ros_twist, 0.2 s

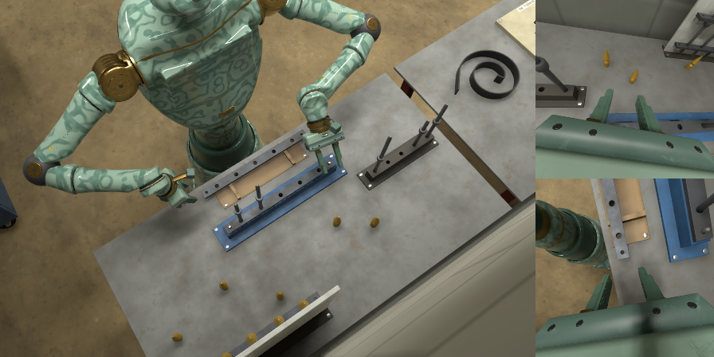R 298 -238 89, 0 34 -94, 100 0 0, 47. L 494 164 142, 75 -14 -64, -19 -98 0, 40. Base. Camera 868 -253 1394, -33 17 -93, 55 83 -4

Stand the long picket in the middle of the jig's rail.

right_twist: {linear: {x: 0.000, y: 0.000, z: 0.000}, angular: {x: 0.00, y: 0.00, z: 0.00}}
right_gripper: {position: 0.047}
left_twist: {linear: {x: 0.018, y: 0.228, z: -0.043}, angular: {x: -0.03, y: 0.00, z: 0.46}}
left_gripper: {position: 0.040}
cmd_vel: {linear: {x: 0.000, y: 0.000}, angular: {z: 0.00}}
